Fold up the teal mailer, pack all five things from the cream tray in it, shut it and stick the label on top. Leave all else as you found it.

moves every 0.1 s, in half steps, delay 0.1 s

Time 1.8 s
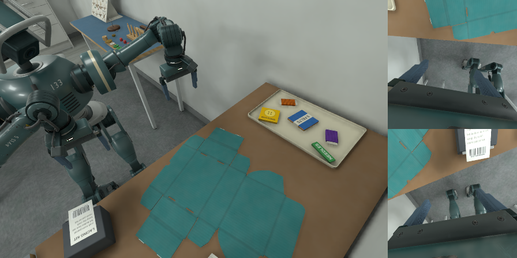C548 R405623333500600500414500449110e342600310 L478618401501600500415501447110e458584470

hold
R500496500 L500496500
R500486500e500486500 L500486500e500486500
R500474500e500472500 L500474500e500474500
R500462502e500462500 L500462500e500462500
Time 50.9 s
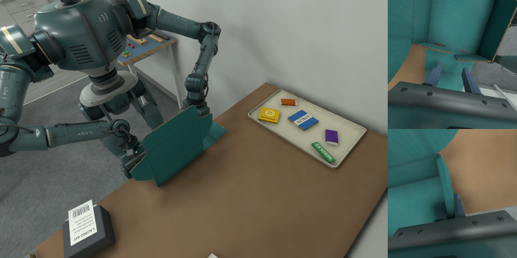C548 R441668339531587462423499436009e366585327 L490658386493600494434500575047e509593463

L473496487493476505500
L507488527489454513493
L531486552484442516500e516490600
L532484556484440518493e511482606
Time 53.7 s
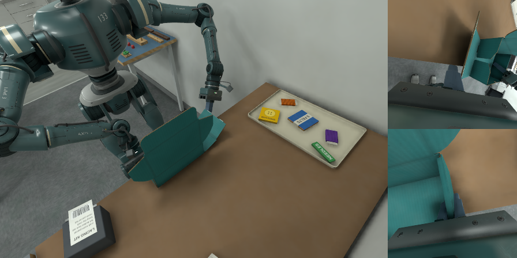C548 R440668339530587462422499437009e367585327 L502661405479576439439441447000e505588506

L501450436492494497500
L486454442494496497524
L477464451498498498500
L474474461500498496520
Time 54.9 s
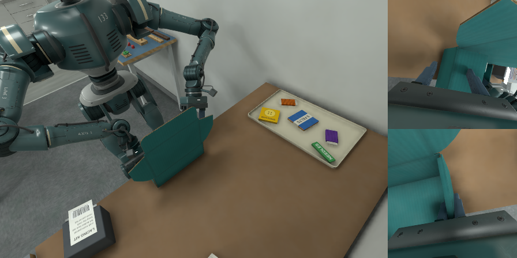C548 R440668339530587462423499437009e366585327 L488648376498579439434453442071e508597482

L480556484521500468500
L496560500524500466478e484524442
L507554509523500470500e489514455
L515542512519500474481
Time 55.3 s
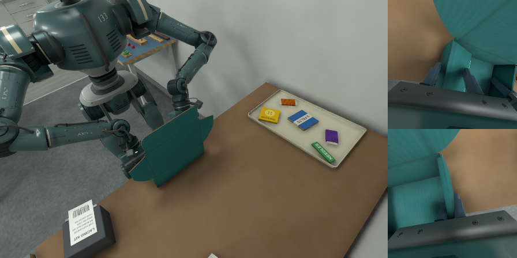C548 R440668339530588462423499437009e367585327 L483658372518585450427478436049e505604468

L517532512518500478500
L517524510518500482500
L511516507511500489500
hold
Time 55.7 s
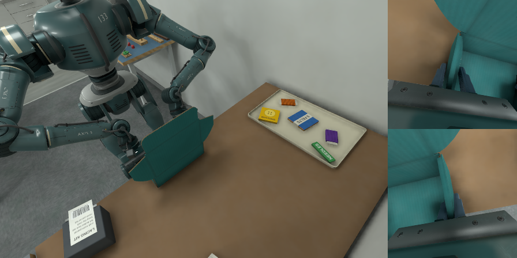C548 R440668339530588462423499437009e367585327 L485664373531586460424497435031e503606461

hold
L511514509504500498495
L513516509504502498469
L515516512
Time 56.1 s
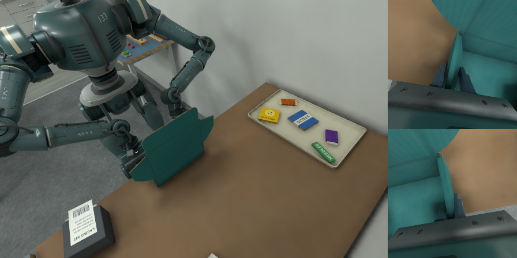C548 R440668339530588463423499437009e367585327 L486664373532586461424499435031e503606461

L519518514
hold
L515518512
hold
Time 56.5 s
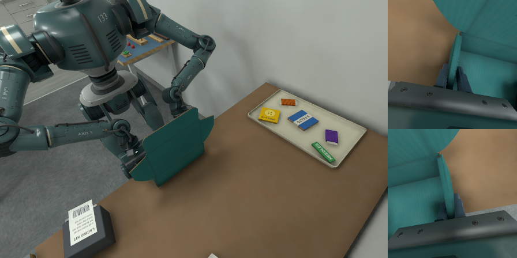C548 R440668339529588463422499437009e367585327 L486664374531586459423497436020e503606462

hold
hold
hold
hold
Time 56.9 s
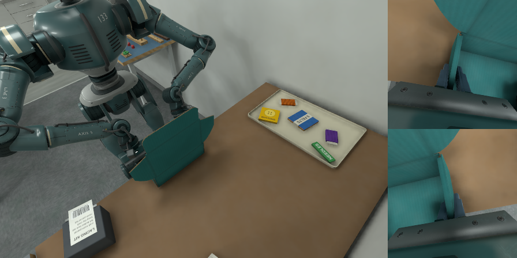C548 R440668339529588463422499437009e367585327 L486664374531586459423498436017e503606463

hold
hold
hold
L506508505
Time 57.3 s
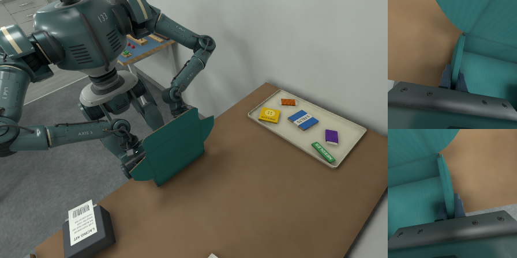C548 R440668339529588463422499437009e367585327 L487664375533586461424501435009e503606462

L506500505
hold
L506498503
hold
hold
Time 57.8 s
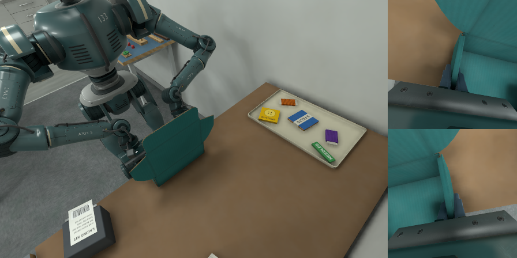C548 R440668340530588463423499437009e367585327 L487664375534586462424501435009e503606462

L504520500502500502508
L502542500
L502554502
L502552504502500502508
L502550504
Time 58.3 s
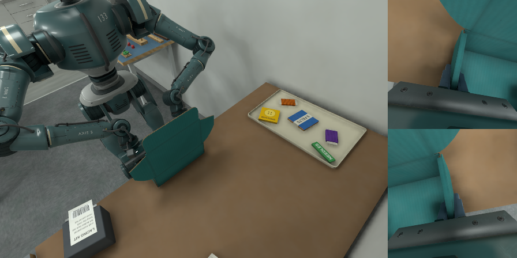C548 R440668339529588462422499437009e367585327 L487667375533586462424501436010e502607462

hold
hold
hold
L504544500496500496515
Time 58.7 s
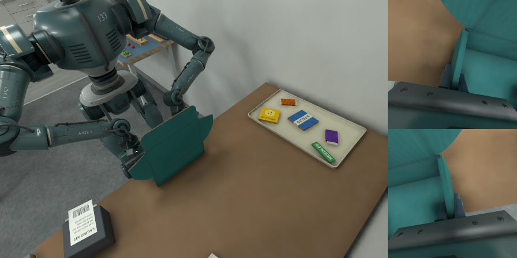C548 R440668340530588462422499437009e367586327 L487668375531588464423501436009e502607461

L504544500496500496512e494512503
hold
hold
L508536499494498495504
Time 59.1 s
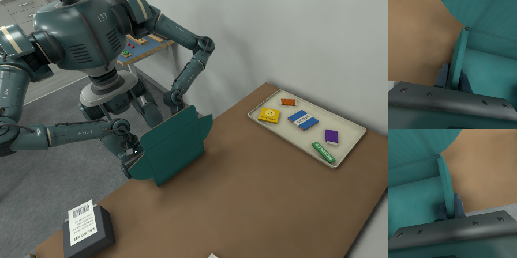C548 R440668340530587461422499437009e367586327 L487668375531588464423501436021e503606461

R500510498500498500500 L510498501
R500508500500500498500 L514452501495500493505
L514406501e523460510
R502506498 L515386508498500500512
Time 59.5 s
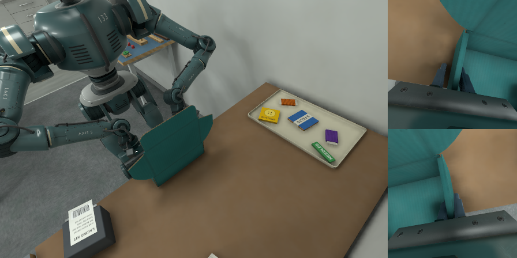C548 R440668340530588462422499437009e367586327 L488664375532588464423501436030e504605462

R516498500 L537410532505500507500
R534492500e526490505 L564440559513498511515
R558490500500498500500 L581460575517498514500
R572492500500496500500 L584468579518498516514
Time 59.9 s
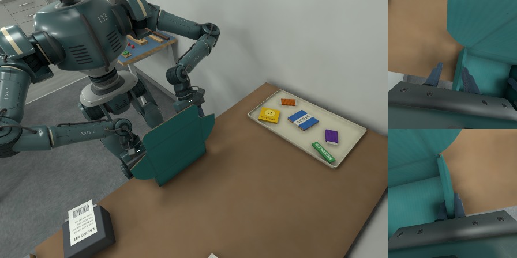C548 R443668339530587461422499437009e369585327 L496645382529590467424501435051e510594470

R570498499 L582474577518498516500
R561500498500498498500 L579476573518498516507
R546498501 L560480559515498512500
R532498501500498498500 L542486541509498507500
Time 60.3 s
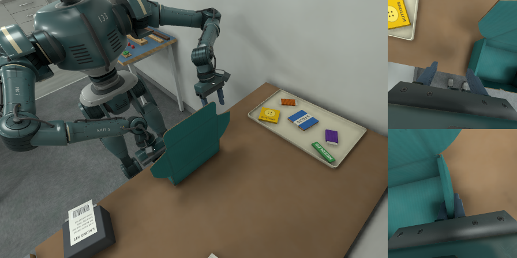C548 R458667339530587462423499436009e380586331 L513639399518596480424501435069e512585485

R516500500 L520494520506500505500
L507500507
hold
hold
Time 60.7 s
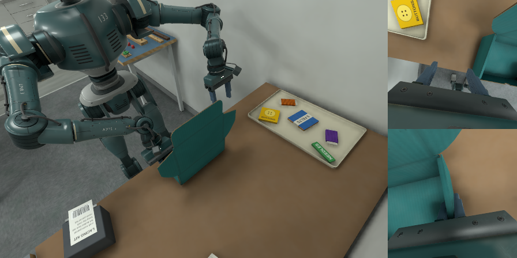C548 R462666339531587462424499435009e383586333 L519637405514598485424500434069e512583488

R500500500
hold
R498500500
L498500500
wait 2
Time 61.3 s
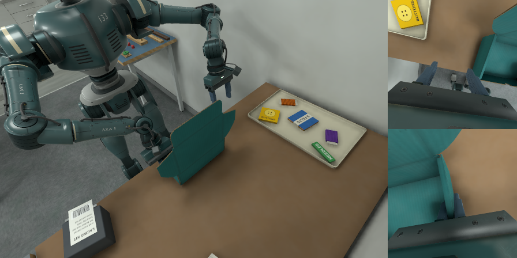C548 R462666339531587462424499435009e383586333 L519637405514598485425501434069e512583488

hold
B503501500
B512504500
B526508500
R502502498 B539512500
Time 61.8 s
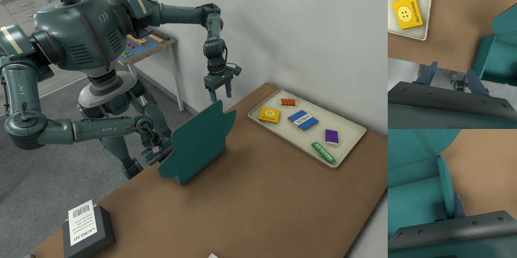C548 R463666338532587462424499435009e385586332 L520636404514598485425501434069e513583487

B549515500
B555517500
L500502500 B559518501
B559518501
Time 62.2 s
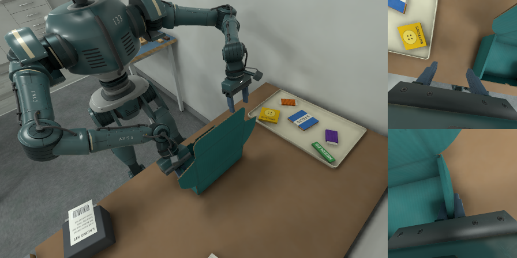C548 R481666327531587462424499435009e402586321 L537637393514598485425501434069e531583476

B556517500
B549515500
B540513500
B527509501
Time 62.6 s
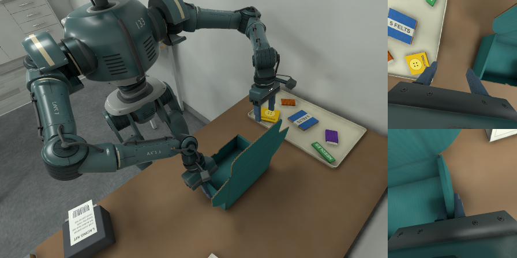C548 R504667312531587462424499435009e427586305 L561637378514598485425501434069e555583460

B513504500
hold
hold
hold
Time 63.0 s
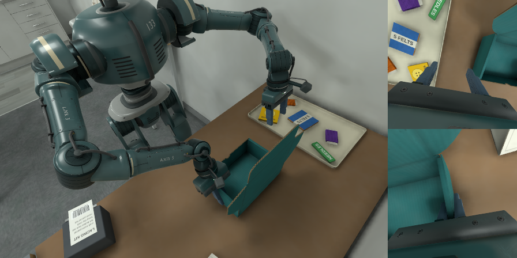C548 R509666309531587462424499435009e430586303 L565637375514598485425501434069e558583459

hold
hold
hold
R500506500
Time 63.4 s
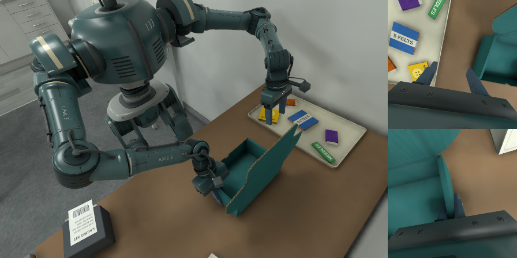C548 R509666309531587462424499435009e430586303 L565637375514598485425501434069e558583459

R500512500
R500510500
hold
hold
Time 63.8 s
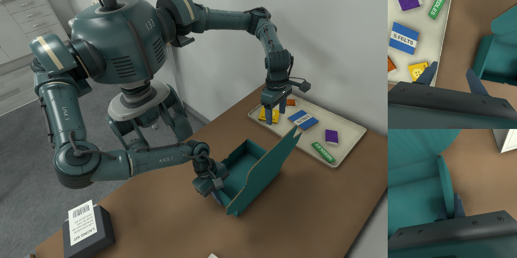C548 R509668309531587463424499435009e430587303 L565637375514598485425501434069e558583459

R500502500498500500515
hold
hold
hold
hold
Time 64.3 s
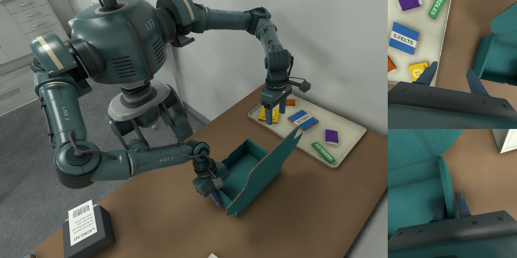C548 R509668309531587462424499435024e430587303 L565637375514598485425501434069e558583459

hold
R495488506 L513506507502502500506
R484460518 L538516520504504502500
R475428528500496500500 L562528537508508505513
R467406531500490502500e472440475 L581536549509510507500
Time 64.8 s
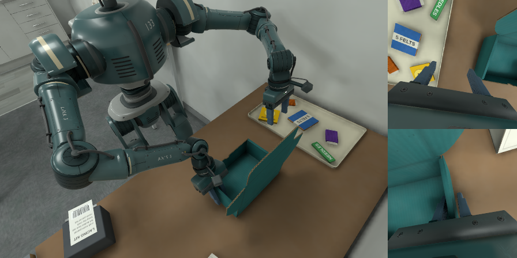C548 R507664311531587462424499435024e429586302 L569638377513598487424501435075e558583460

R466404518501478508500e467430474 L593540554509512507509
R474416499501460514500e456432475 L597542555511512507500
R480432482500446516505e452436479 L595540554511512507509
R485448472502442518500 L591540552512512505500
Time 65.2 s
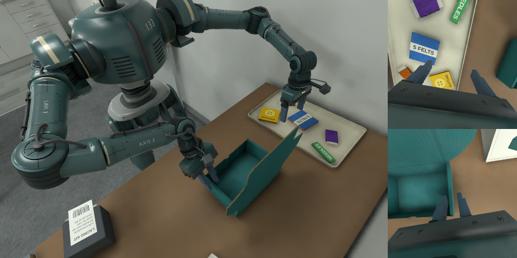C548 R501645315533589468436496423024e421573297 L587647388506600493418501442093e558583461

R487456468502442518500 L580534547510510505504
R489456469502442518500 L559524534508508503500
R487456468502442518504 L534514520504506500500
R485456466500442518500 L515506508
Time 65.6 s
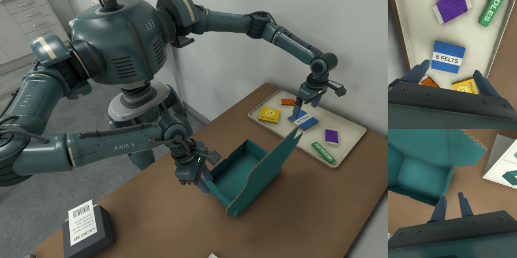C548 R497633308530594486480491402033e411561295 L605654398500600500414500449105e558586455

R485456466500442516503
R485458468502442516500
R485460470502446516500
R487466474501454514500e506482503
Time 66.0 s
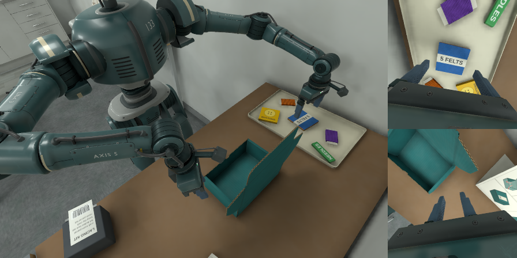C548 R494625302523597497519493402036e409559294 L606655398500600500414501450105e558586455

R492476483499468510500
R497492492499484506500
R500500498
hold
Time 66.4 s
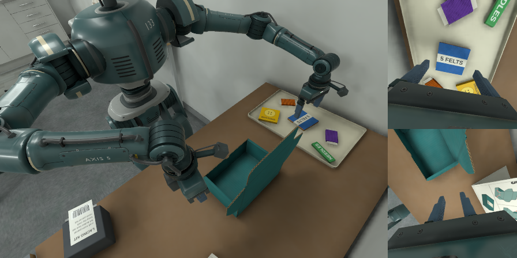C548 R492620298515599503542496410036e410557295 L606655398501600500414501450105e558586455

hold
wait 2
L500498500
R498500502
L502498500
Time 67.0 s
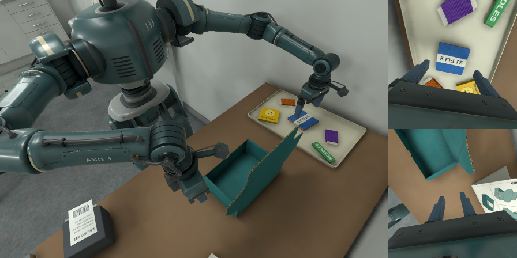C548 R492620298515599503542496409036e410557295 L606654398501600500414501450105e558586455

hold
hold
L502536500
L506568501
